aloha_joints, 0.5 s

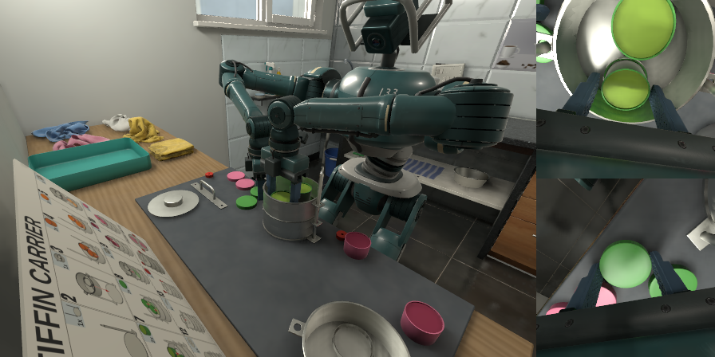R joints 107 44 -120 122 -89 69 -70, 368 -167 21, -1 0 -100, 57 82 0, 62. L joints 103 14 -100 92 -78 83 -103, 439 2 103, 0 0 -100, -1 100 0, 66. Torso joints 346. Base. Camera 815 368 433, -59 -66 -47, -75 66 1
[1.789, 0.251, -1.742, 1.608, -1.359, 1.451, -1.806, 0.60, 1.860, 0.769, -2.088, 2.135, -1.553, 1.199, -1.227, 0.57, 0.346, 0.000, 0.000, 0.000]

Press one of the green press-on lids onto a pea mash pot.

[1.877, 0.294, -1.718, 1.599, -1.276, 1.509, -1.710, 0.20, 1.862, 0.769, -2.086, 2.135, -1.548, 1.203, -1.236, 0.48, 0.346, 0.000, 0.000, 0.000]
